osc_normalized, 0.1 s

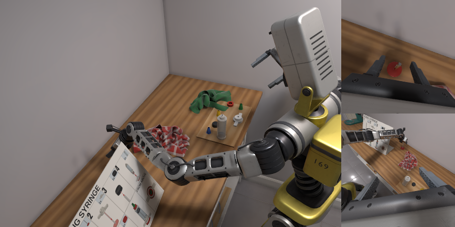R 291 -93 407, 42 71 -57, 91 -29 30, 110. L 676 443 99, 58 33 -74, 49 -87 0, 68. Base. Camera -256 816 1036, 62 -48 -62, -66 -75 -8

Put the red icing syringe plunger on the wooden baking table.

[0.000, 0.000, 0.000, 0.000, 0.000, 0.000, -1.00, -0.001, 0.003, -0.003, 0.000, 0.000, 0.000, -0.24, 0.000, 0.000, 0.000]
